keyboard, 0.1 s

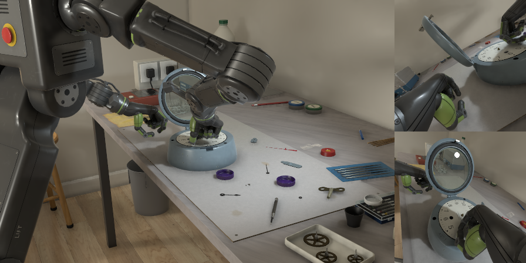R -26 489 1306, -29 94 18, 44 -4 90, 0, tips 17 39 106, 19 52 108, 7 43 72, -10 41 63, -21 39 58. L -151 529 1493, 36 93 -8, -88 31 -37, 3, tips 17 -34 107, 18 -60 107, 6 -43 74, -10 -40 66, -21 -39 59. Base. Camera 554, -1 33 94, 100 4 0

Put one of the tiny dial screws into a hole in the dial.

R> e2
